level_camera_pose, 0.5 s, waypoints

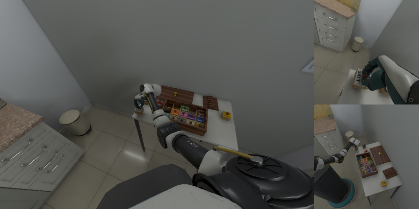R -142 615 537, -15 98 -15, -85 -5 53, 9, tips 15 34 124, 24 57 125, 7 58 125, -9 40 59, -21 40 53. Base. Camera 699, 0 74 68, 100 0 0
R464654384485598485415495553009t500500500i500500500m500500500r500500500l500500500 B500500500

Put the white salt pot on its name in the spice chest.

R488636383485598485415495553000t501512496i499494498m499493497r500501499l500501499
